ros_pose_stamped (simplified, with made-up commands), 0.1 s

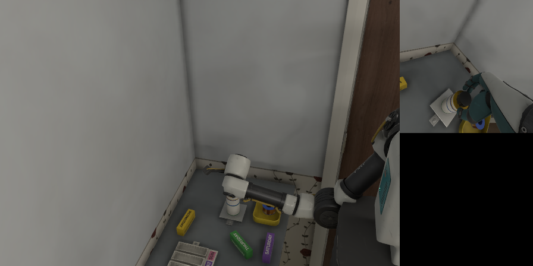R 509 -293 929, 0 0 -100, 29 -96 0, 44, tips 15 17 124, 24 76 126, 6 76 126, -10 40 61, -21 39 55. Base. Camera 232 737 1932, 29 -77 -57, -95 -31 -7
pose: {position: {x: 0.5090, y: -0.2929, z: 0.9291}, orientation: {x: 0.989, y: 0.146, z: 0.001, w: 0.000}}
gripper: {position: 0.0441}
thumb: {thumb_x: 0.0148, thumb_y: 0.0169, thumb_z: 0.1243}
index: {index_x: 0.0236, index_y: 0.0760, index_z: 0.1258}
middle: {middle_x: 0.0063, middle_y: 0.0760, middle_z: 0.1256}
ring: {ring_x: -0.0101, ring_y: 0.0401, ring_z: 0.0614}
little: {little_x: -0.0214, little_y: 0.0392, little_z: 0.0553}
base: {forward: 0.0000, left: 0.0000, turn_left: 0.000}

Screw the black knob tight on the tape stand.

pose: {position: {x: 0.5084, y: -0.2938, z: 0.9286}, orientation: {x: 0.916, y: 0.401, z: 0.001, w: -0.001}}
gripper: {position: 0.0424}
thumb: {thumb_x: 0.0146, thumb_y: 0.0184, thumb_z: 0.1243}
index: {index_x: 0.0237, index_y: 0.0756, index_z: 0.1258}
middle: {middle_x: 0.0065, middle_y: 0.0761, middle_z: 0.1256}
ring: {ring_x: -0.0101, ring_y: 0.0401, ring_z: 0.0634}
little: {little_x: -0.0214, little_y: 0.0393, little_z: 0.0573}
base: {forward: -0.0001, left: 0.0000, turn_left: 0.000}
